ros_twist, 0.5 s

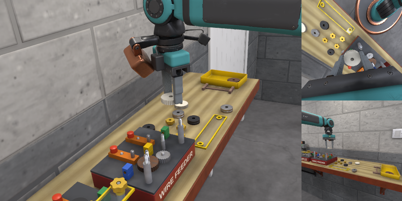R 436 -98 1055, 0 -1 -100, -74 67 -1, 47. Camera 177 509 1350, 43 -80 -42, -90 -43 -9

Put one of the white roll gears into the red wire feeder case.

twist: {linear: {x: 0.006, y: 0.081, z: -0.098}, angular: {x: -0.01, y: 0.00, z: 0.16}}
gripper: {position: 0.037}
